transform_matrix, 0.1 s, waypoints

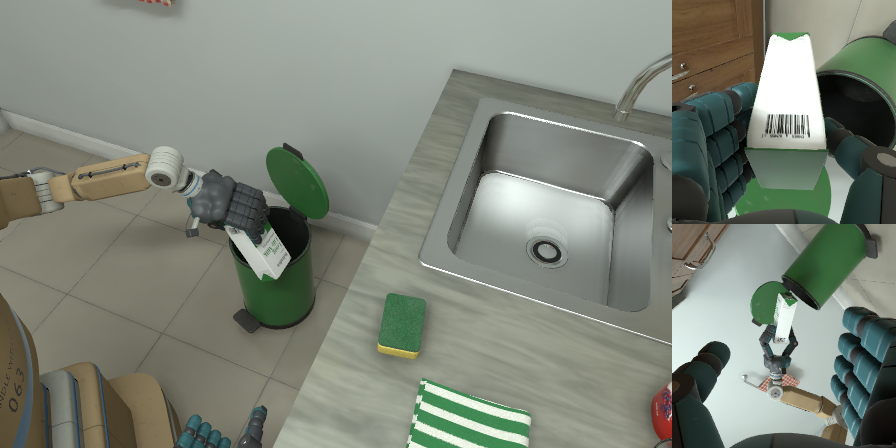R 416 -128 513, 51 82 -24, -72 26 -64, 118, tips 0 -74 181, 43 70 184, 14 70 184, -14 70 184, -43 70 184. L 590 345 541, 56 -18 -81, -64 52 -56, 55, tips 0 46 180, 43 -35 183, 14 -35 184, -14 -35 184, -43 -35 183. Camera 477 -531 1550, 24 60 -76, 93 -38 0
right matrix: 0.462 -0.724 0.512 0.416 -0.501 0.263 0.824 -0.128 -0.732 -0.637 -0.241 0.513; gripper: 0.118; thumb: 0.000 -0.074 0.181; index: 0.043 0.070 0.184; middle: 0.014 0.070 0.184; ring: -0.014 0.070 0.184; little: -0.043 0.070 0.184
left matrix: -0.522 -0.642 0.562 0.590 -0.834 0.520 -0.181 0.345 -0.176 -0.563 -0.807 0.541; gripper: 0.055; thumb: 0.000 0.046 0.180; index: 0.043 -0.035 0.183; middle: 0.014 -0.035 0.184; ring: -0.014 -0.035 0.184; little: -0.043 -0.035 0.183

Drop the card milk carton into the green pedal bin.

right matrix: 0.461 -0.725 0.512 0.416 -0.499 0.265 0.825 -0.128 -0.734 -0.636 -0.239 0.512; gripper: 0.119; thumb: 0.000 -0.073 0.181; index: 0.043 0.071 0.184; middle: 0.014 0.071 0.184; ring: -0.014 0.071 0.184; little: -0.043 0.071 0.184
left matrix: -0.473 -0.646 0.599 0.612 -0.814 0.581 -0.017 0.416 -0.337 -0.495 -0.801 0.527; gripper: 0.041; thumb: 0.000 0.035 0.178; index: 0.043 -0.029 0.183; middle: 0.014 -0.030 0.183; ring: -0.014 -0.030 0.183; little: -0.043 -0.029 0.183
